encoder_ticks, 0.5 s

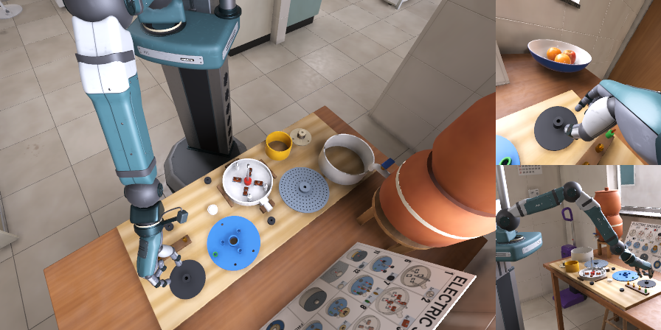R joints -16 66 86 -15 37, 698 221 78, 9 41 -91, 98 -22 0, 19, tips 15 23 125, 15 71 125, 6 43 74. Torso joints 728. Base. Camera 732 419 748, -51 -10 -86, -23 97 2
1862,2799,3023,1876,2473,19,15,23,125,15,71,125,6,43,74,728,0,0,2048

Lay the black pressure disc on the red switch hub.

1839,2864,2948,1887,2474,19,15,23,124,15,71,125,6,43,74,728,0,0,2048
